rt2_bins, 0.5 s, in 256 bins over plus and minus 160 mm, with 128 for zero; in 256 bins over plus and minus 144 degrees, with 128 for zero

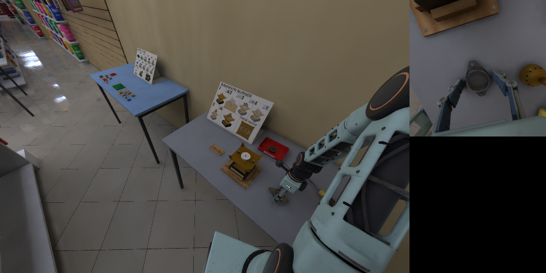R 408 -98 23, 0 0 -100, 91 -42 0, 82. Base. Camera -4 162 750, 66 23 -72, 34 -94 0

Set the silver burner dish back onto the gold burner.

0 128 128 128 128 128 128 153 128 128 128
